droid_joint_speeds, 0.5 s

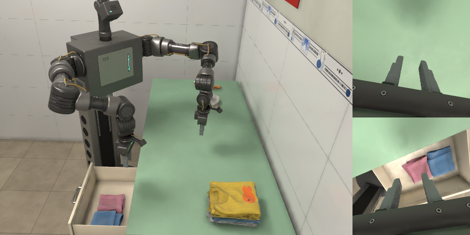R joints 99 31 -113 107 -70 2 -51, 500 -230 917, 0 0 -100, 58 -82 0, 40. L joints 95 26 -112 90 -71 5 8, 557 228 903, 0 1 -100, 57 -83 -1, 32. Torso joints 757. Base. Camera 1406 -859 1838, -59 61 -53, 71 71 3

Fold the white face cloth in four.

[0.00, 0.00, 0.00, 0.00, 0.00, 0.00, 0.00, 0.63, 0.00, 0.00, 0.00, 0.00, 0.00, 0.00, 0.00, 0.71, 0.000, 0.000, 0.000, 0.514]
